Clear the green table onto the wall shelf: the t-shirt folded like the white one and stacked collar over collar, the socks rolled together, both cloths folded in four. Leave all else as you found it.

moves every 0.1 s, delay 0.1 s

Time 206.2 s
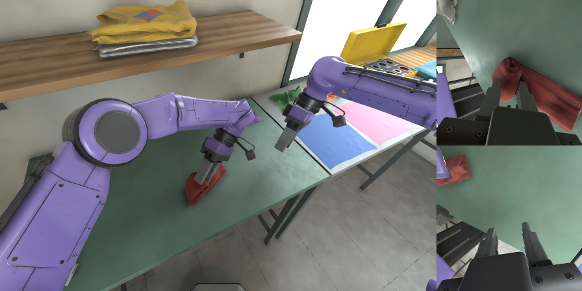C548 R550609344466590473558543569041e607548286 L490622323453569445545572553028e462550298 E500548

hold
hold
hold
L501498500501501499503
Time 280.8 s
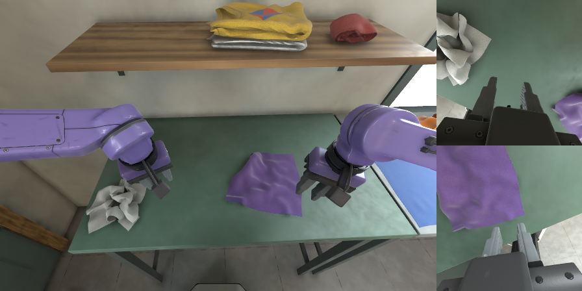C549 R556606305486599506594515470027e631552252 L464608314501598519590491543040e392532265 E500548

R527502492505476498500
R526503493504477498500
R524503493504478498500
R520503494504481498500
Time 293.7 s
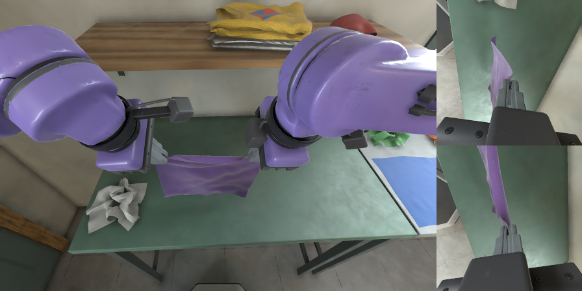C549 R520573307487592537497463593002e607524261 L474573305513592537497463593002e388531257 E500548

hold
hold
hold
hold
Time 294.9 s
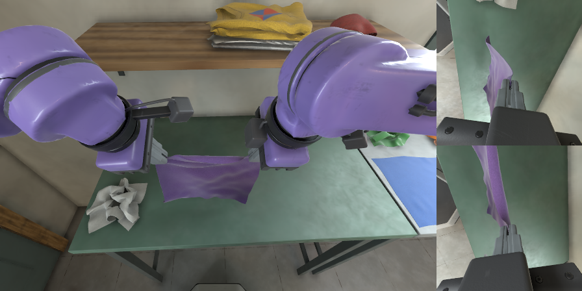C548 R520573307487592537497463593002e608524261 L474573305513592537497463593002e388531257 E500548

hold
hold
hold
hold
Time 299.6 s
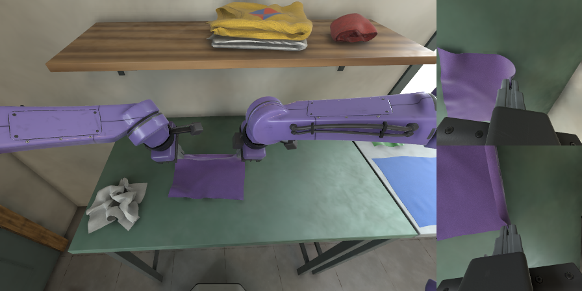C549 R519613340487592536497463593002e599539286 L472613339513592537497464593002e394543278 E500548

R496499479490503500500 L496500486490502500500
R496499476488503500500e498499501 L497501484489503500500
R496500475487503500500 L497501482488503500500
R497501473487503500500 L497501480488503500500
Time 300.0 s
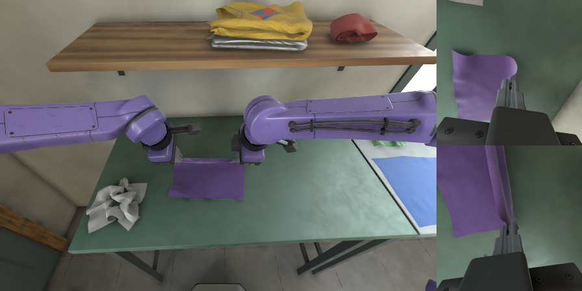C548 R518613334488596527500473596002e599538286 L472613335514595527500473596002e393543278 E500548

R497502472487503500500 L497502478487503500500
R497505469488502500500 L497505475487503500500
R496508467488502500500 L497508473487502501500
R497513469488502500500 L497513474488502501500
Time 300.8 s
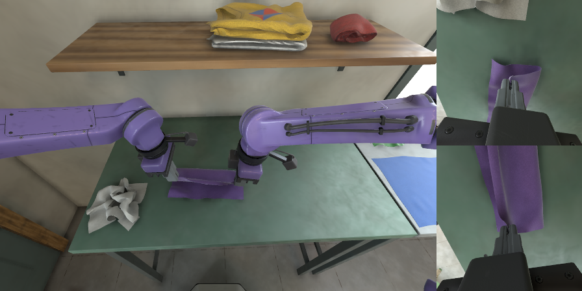C548 R517619317488599502505498600002e598540288 L470619321514599501505498600002e393546279 E500548

R500523500e497513510 L500521500496500500500
R500517501498500500500 L500516501
hold
L500503500499500500500
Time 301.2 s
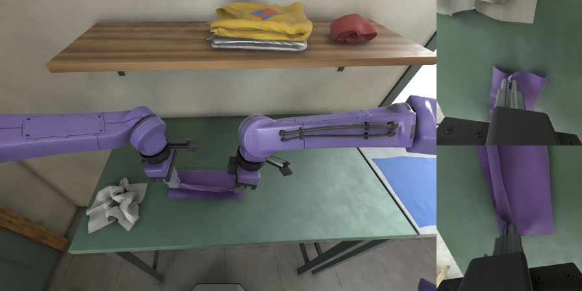C549 R516626317488599498506503600002e597543290 L470625321514599497505503600002e393548281 E500548

hold
hold
hold
R500494503501500500500 L500495503502500500500
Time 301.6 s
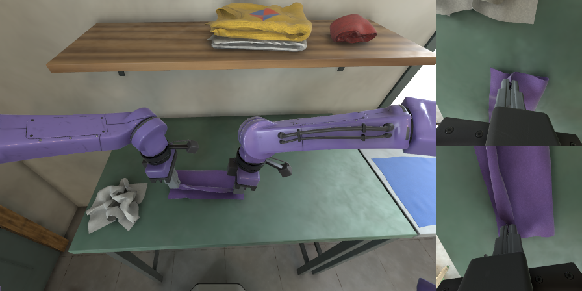C548 R516626317488599498505503600002e597543290 L470626321514599496505503600002e393548281 E500548

R500488507504500500500 L500489506504500500500
R500479512507499499500 L500480511507499500500
R501474516509499499500 L500476514510499500500
R501475520511498499500 L500476518511499500500
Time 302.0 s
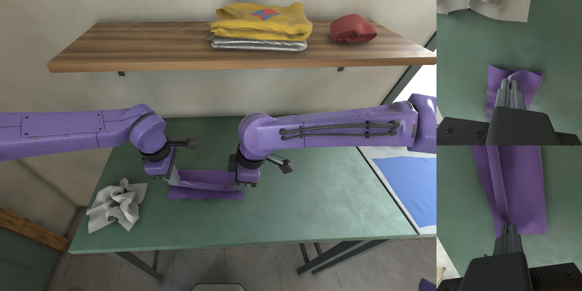C549 R516622319488599502505499600002e597542289 L470622323514599500505499600002e393547280 E500548

R501479524512498499500 L501480521512499500500
R502486529513499499500e500497497 L501487525513499500500
R502491533513499499500 L502492530513499500500
R502495538513499500500 L501496535514499500500
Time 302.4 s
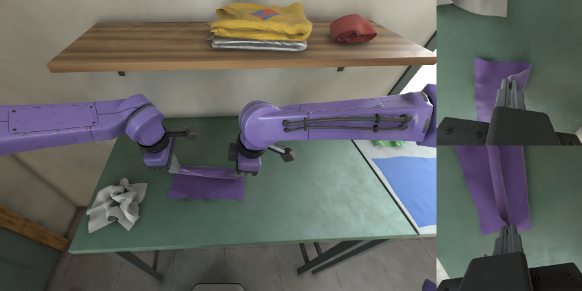C548 R517616328489598516503484599002e597538287 L470616331514598515503484599002e393544279 E500548

R502498541513499500500 L502498538514499500500
R503499540514499500500 L502499537514499499500
R502499535513499500500e499504504 L502499533513499499500
hold
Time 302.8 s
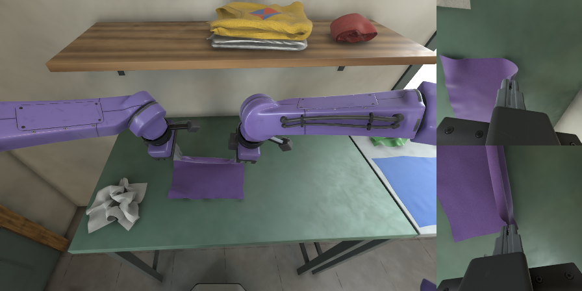C549 R517615340488595529502471596002e596539288 L471615342514595529502471596002e395544280 E500548

R501500508504500500500 L500500508504500500500
R499502490497501500500 L499502491497500500500
R498504475491501500500 L498504478491501501500
R497506466488502500500 L497506470487501501500
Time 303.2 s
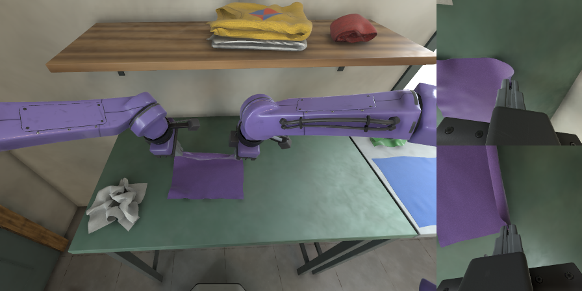C549 R517616340488595529502471596002e596539289 L471616342514595529502470595002e395545280 E500548

R497507462486502500500e502500499 L497507467486502501500
R498509462485502501500 L498509468485502501500
R498511463485502501500 L499511471486503500500
R499515469486503501500 L499515476486503501500
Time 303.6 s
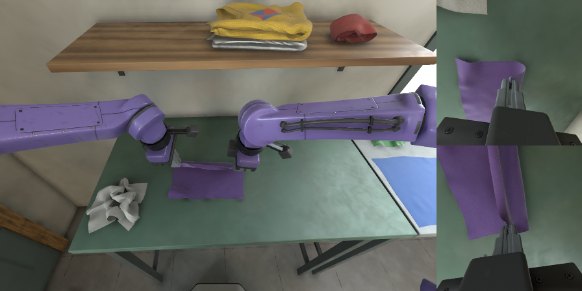C548 R517618329488598515504485599002e597539288 L470618333514598515505485599002e394545280 E500548

R499518476488502500500 L499518481488502501500
R500520485491502500500 L499519487491501501500
R500520492 L500518492494501500500
R500515496 L500513496
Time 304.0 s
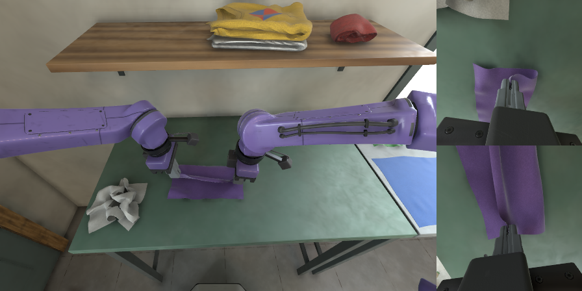C549 R516624322488599505507496600002e596541290 L470624327514599503507496600002e395547281 E500548

R500508498499500500500
hold
hold
hold
R500500498505500500500 L500500498506499500500
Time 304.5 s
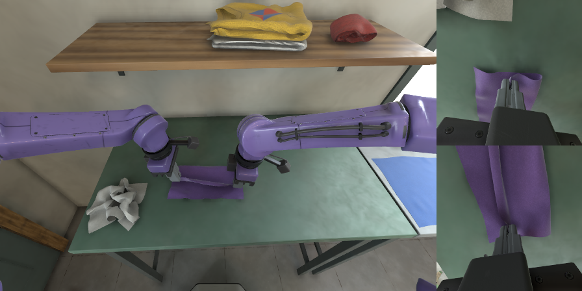C548 R516626322488599504507497600002e596542290 L470626327514599502507497600002e395548282 E500548

R501499496511499500532e504495494 L500500496512499499532
R500498492513499500500 L500498491513499499500
R500497489511499500500 L501497489511500499500
R499497491507500500500 L501496490
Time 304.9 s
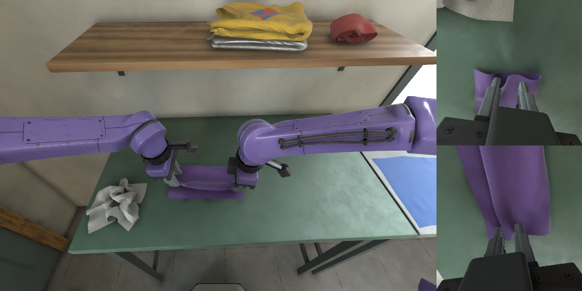C548 R516626321488598514506487599034e597540288 L470626326515598512506487599034e392547279 E500548

R500495493 L500495493
R501484492 L499484492501500500500
R501473489 L499474489
R501474490 L500475490
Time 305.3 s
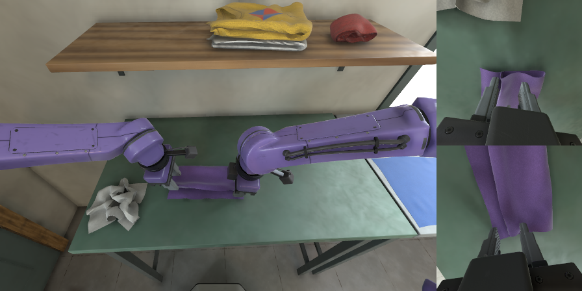C549 R516623318488598518506483598034e598537285 L470623323515598516506483598034e390546275 E500548

L500484492
hold
hold
hold
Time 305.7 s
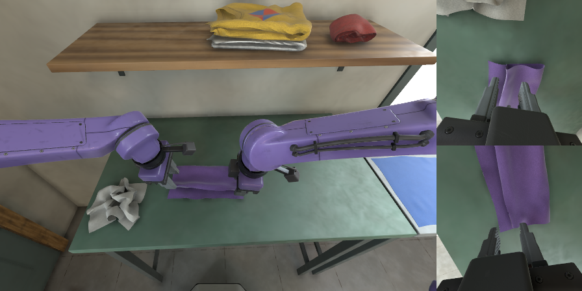C548 R517618316488598518506483598034e598535284 L470618321515598517506482598034e389545274 E500548

hold
hold
hold
R502498499500501500500 L499498501501504501500
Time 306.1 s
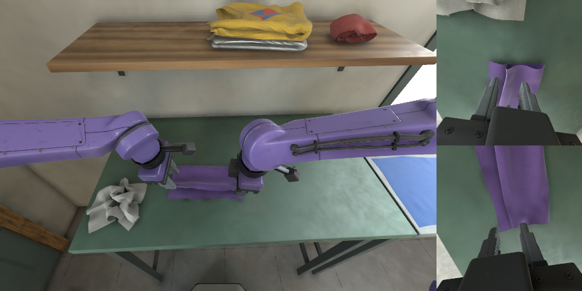C548 R517618316488598518506483598034e598535284 L470618321515598516506483598034e389545274 E500548

R505495498499503500500 L497496501501508502500
R508491496499505501500 L495493500502514504500
R511489495499507501500 L493492500502518505500
R513488495499508502500e515500487 L493491500503521507500
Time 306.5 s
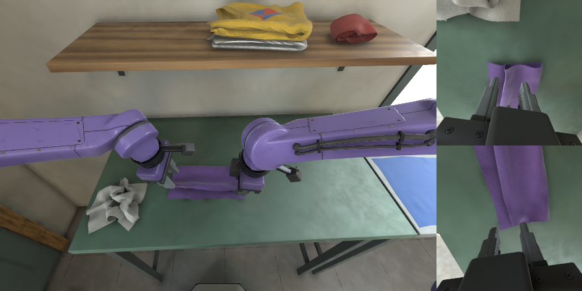C549 R518617316489598518508483598034e600534282 L469617321514598516513482597034e389544274 E500548

R515488495498509502500e517500486 L493491501503523507500
R516488494498509502500e517501486 L493492501503524507500
R516488495498509502500 L493493501503524507500
R516489495499509502500 L493494501503524507500
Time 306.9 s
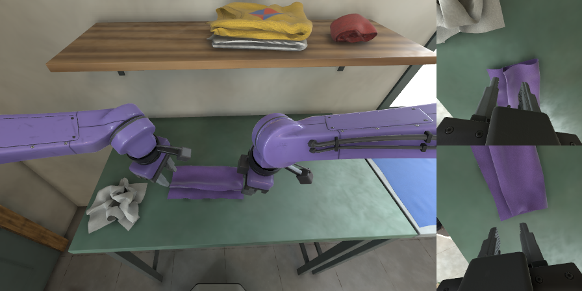C548 R523612314488598517519485597034e606534277 L467614321511598517540480590034e389543272 E500548

R517491496499509502500 L493495501503523507500
R518492496499509502500 L494497501503523507500
R518493496498510502500 L495498501503523507500
R518493496498511502500 L496499501502524507500
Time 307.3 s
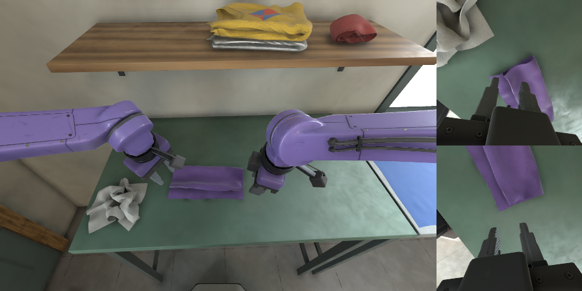C548 R528610313487598517529487595034e611535272 L464612321508598517562481576034e389541271 E500548

R519494497499512502500 L496499501501524507500
R520494497499513502500 L496500502501524507500
R520494497499513502500 L496500502501524507500
R521495497499513502500 L497501502501524507500
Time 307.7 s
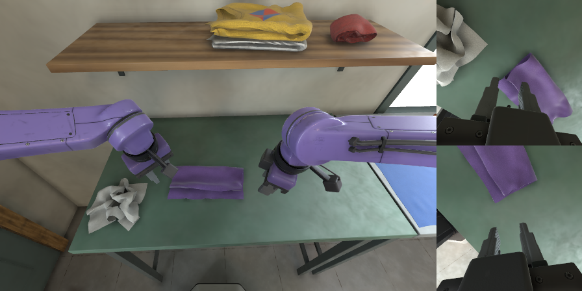C548 R534608312487598518541489591034e616536266 L463612322505598517581486557034e390540271 E500548

R521495498499513502500e517511483 L497501502500524507500
R522496498499513502500 L497502503500524506500
R523496498499514502500 L498502503500524506500
R524497498499514502500 L498502503501524506500
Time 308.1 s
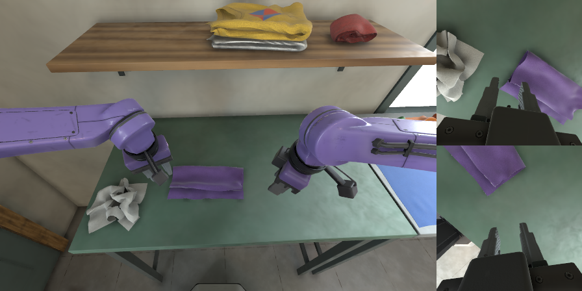C548 R540606311487597518552491585034e620538262 L462613323503599517592491537034e391539271 E500548

R523497498499513502500 L498503503501523506500
R520498498499511502500 L498503503501520506500
R516499499500509502500e512517489 L499503503501516505500
R511500499500506501500e509514494 L499502502500511503500
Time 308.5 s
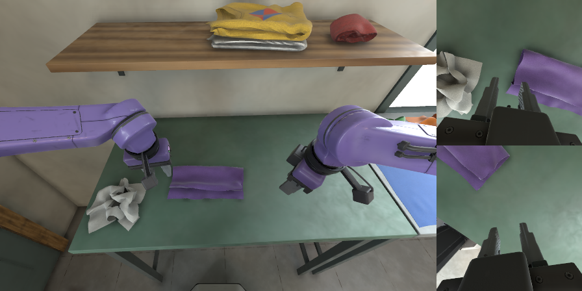C548 R547605310487597519565493576034e626544255 L462613324500599517599498511034e392538272 E500548

R506500500 L500501501
hold
hold
hold
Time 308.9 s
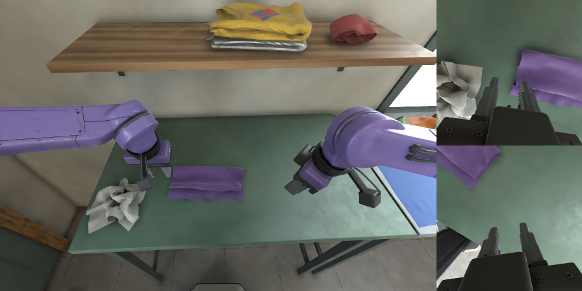C548 R549605310487597520568494573034e627547255 L462614324500599517600500503034e392538273 E500548

R497500501499498500500 L501500500500496500500
R493501503499496499505 L502500500499492499503
R488502506498493498500 L503500500498487498500
R484503508498491497500 L504501500496482498500
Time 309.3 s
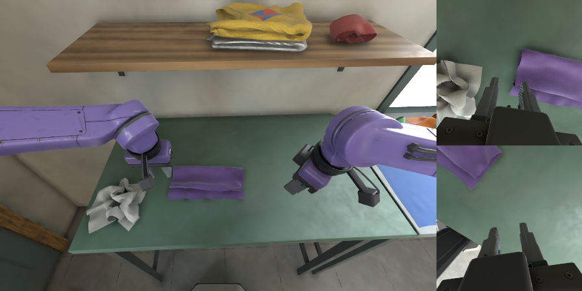C548 R548606311487597519566494575039e626545257 L462614324499599517600499508037e393538273 E500548

R481504509497489497503 L504501501496479497503
R480504510497488497506 L505501501495477497505
R480505510497487498500 L505501501495476497500
R480505509497487498503 L505501501495476497500
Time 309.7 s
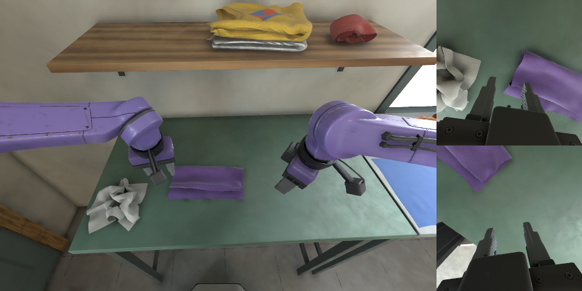C548 R544607313489598515558494581045e621540262 L463614324499599513596497527042e394538275 E500548

R480506509497488498500 L505502501495476497500
R480506509497488497503 L505502501495476497505
R481507509497488497500 L504502501495476497500
R481507509497487497503 L504502501496476497500
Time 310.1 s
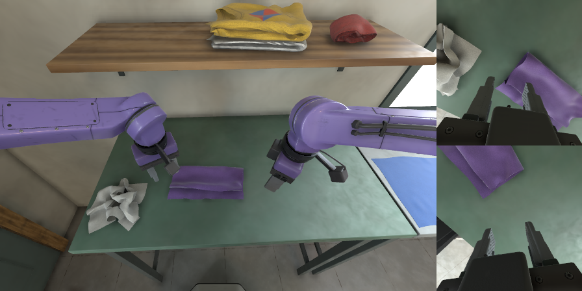C548 R537609316490599509545496589051e613536272 L465615325500600506584497553047e396539278 E500548

R482507508497487497500e481501523 L504502501496476497500
R482507508496488498503 L504502502496477497505
R482507508496489498500 L504503502495477498500
R481508508495490499504 L504503502494477499503
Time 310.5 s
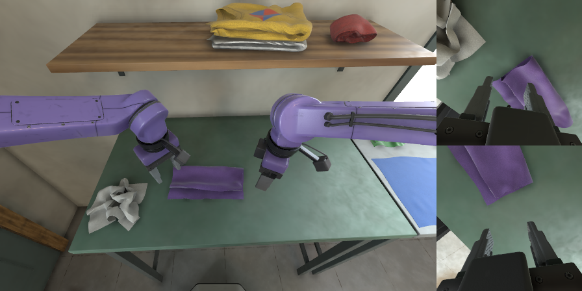C548 R532610319492600505534498594057e608536277 L466615325502600503570497571052e397540279 E500548

R481508508495490499500 L504503502493477501500
R480508508494491500503 L504503503493476501500
R480508508494492500500 L504504503493477502500
R480509508494492500503 L504505503493477502505
